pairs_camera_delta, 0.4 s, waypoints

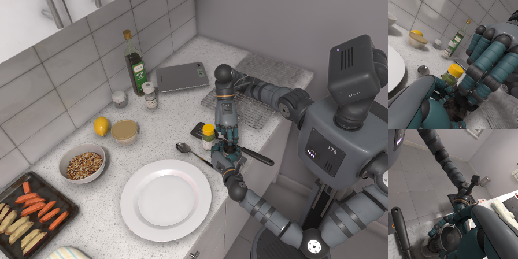R 131 20 1065, 8 67 74, 3 74 -67, 49, tips 15 14 124, 24 78 126, 7 79 125, -10 43 56, -22 42 51. L 131 66 1115, 43 -42 79, 89 32 -32, 44, tips 15 -14 125, 21 -73 126, 4 -73 125, -13 -73 122, -28 -68 110. Camera 947, -6 -67 -74

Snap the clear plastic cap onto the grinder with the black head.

R: position x=+0 y=+0 z=+0 grip=+6 thumb thumb_x=+0 thumb_y=-4 thumb_z=+0 index index_x=+0 index_y=+2 index_z=+0 middle middle_x=+0 middle_y=+3 middle_z=+0 ring ring_x=+0 ring_y=+0 ring_z=+0 little little_x=+0 little_y=+0 little_z=+0 | L: position x=+0 y=+0 z=+0 rotation rx=+0.1 ry=+0.0 rz=+0.0 grip=+6 thumb thumb_x=+0 thumb_y=+4 thumb_z=+0 index index_x=+0 index_y=-4 index_z=+0 middle middle_x=+0 middle_y=-3 middle_z=+0 ring ring_x=+0 ring_y=-3 ring_z=+0 little little_x=+0 little_y=-4 little_z=+0
